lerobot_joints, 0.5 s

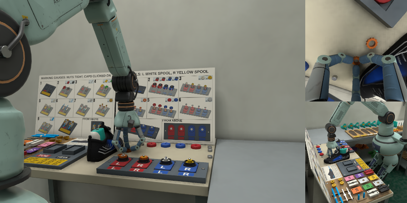R joints -2 42 94 -1 36 -90, 515 14 5, 0 -1 -100, -5 100 -1, 17, tips 0 -16 133, 15 8 133, -15 8 133. Torso joints 261. Base. Camera -264 -337 265, 95 31 -10, 30 -95 -4
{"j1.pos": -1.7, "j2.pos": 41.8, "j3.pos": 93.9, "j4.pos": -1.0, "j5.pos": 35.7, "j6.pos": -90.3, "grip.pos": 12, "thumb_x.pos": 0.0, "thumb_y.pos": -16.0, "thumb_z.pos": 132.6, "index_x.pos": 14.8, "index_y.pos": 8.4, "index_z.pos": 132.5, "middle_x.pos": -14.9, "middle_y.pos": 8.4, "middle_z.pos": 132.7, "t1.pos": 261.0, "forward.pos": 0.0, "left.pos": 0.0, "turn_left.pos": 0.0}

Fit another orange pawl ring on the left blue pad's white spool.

{"j1.pos": -1.2, "j2.pos": 39.9, "j3.pos": 95.1, "j4.pos": -0.9, "j5.pos": 36.4, "j6.pos": -90.9, "grip.pos": 2, "thumb_x.pos": 0.0, "thumb_y.pos": -11.9, "thumb_z.pos": 129.4, "index_x.pos": 8.8, "index_y.pos": 5.2, "index_z.pos": 128.3, "middle_x.pos": -8.5, "middle_y.pos": 4.6, "middle_z.pos": 128.3, "t1.pos": 261.0, "forward.pos": -0.2, "left.pos": -0.1, "turn_left.pos": 0.0}
